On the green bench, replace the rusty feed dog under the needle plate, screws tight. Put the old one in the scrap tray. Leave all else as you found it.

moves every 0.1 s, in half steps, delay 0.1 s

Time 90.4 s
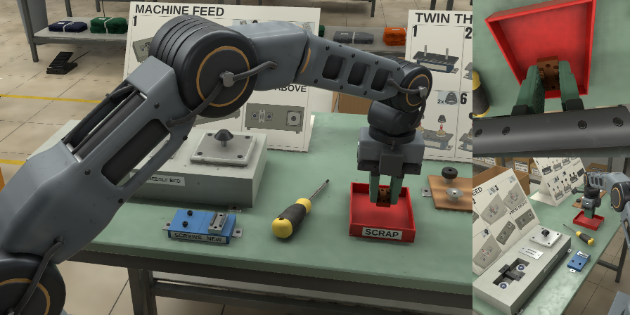C528 R560617433500600500598500482021e490546389

R500512500
R500510500
R500510500
R500510500
R500510500
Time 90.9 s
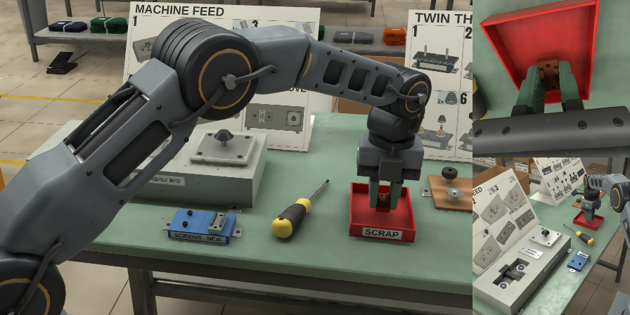C528 R560620433500600500598500482021e491546390

R500510500
R500510500
R500510500
R500510500
R498510501
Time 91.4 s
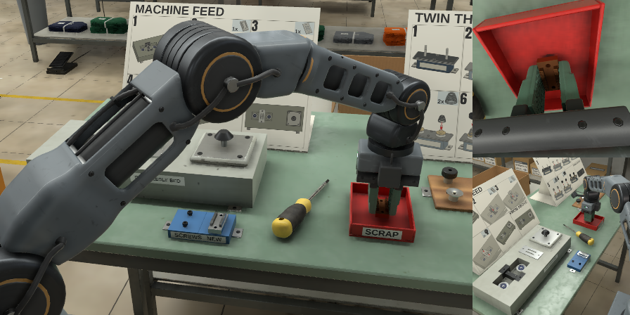C528 R560623433500600500598500482021e491547390

R498510501
R500510500
R500512500
R500510500
R500500500
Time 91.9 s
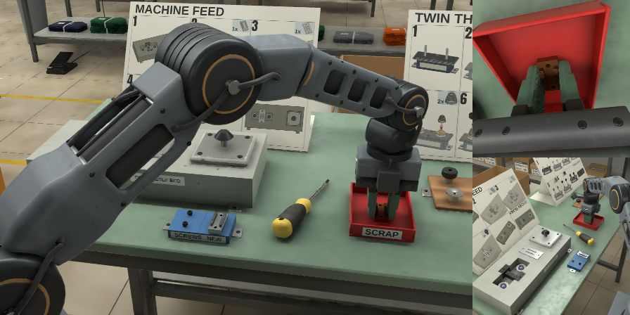C528 R560625433501600500598499482021e492548390

hold
hold
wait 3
R500500500500502500513
hold
hold
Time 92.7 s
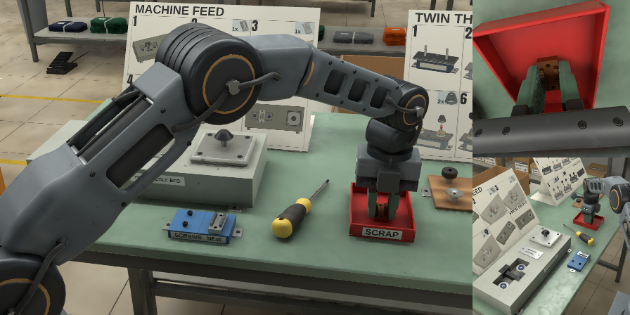C528 R560625433500600500598500481021e492548390

hold
hold
hold
R500492500
R500470500
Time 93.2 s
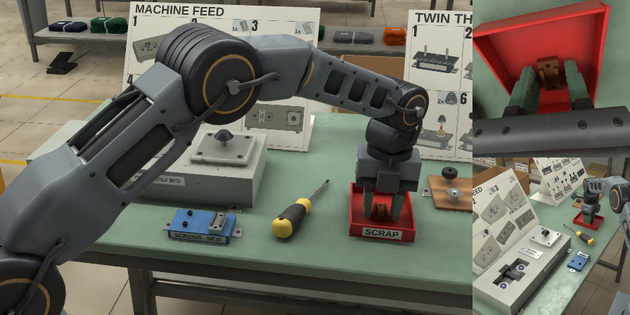C528 R560625433500600500598500481034e492548390

R497446500
R489428498
R469426496
R436444491
R408468487500502500500
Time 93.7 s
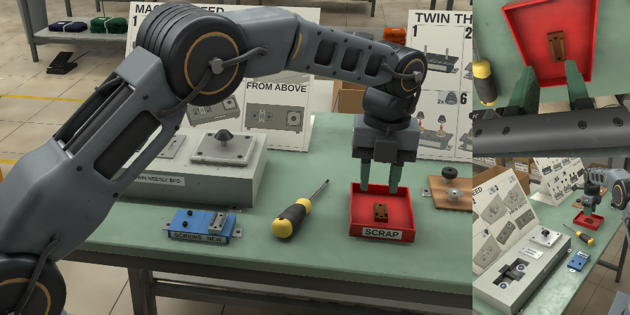C528 R555610432501600500598499481034e487542388

R395486484
R390496483501504502500
R390500483
R389500486498504501500
R391500485
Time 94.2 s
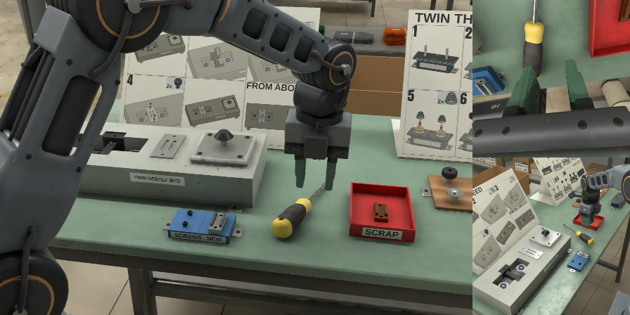C528 R528607428501600500598500479034e469524380

R388500484
R390500483501502502500
R394502485501504502500
R405510487
R427522490498502501500
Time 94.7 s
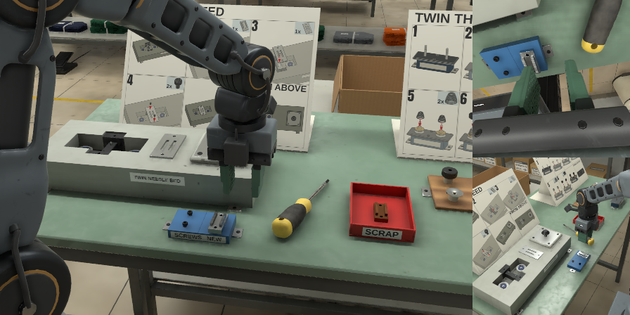C528 R499607424501600501597499476034e451516370

R458536494
R486538498
R497524500
hold
hold
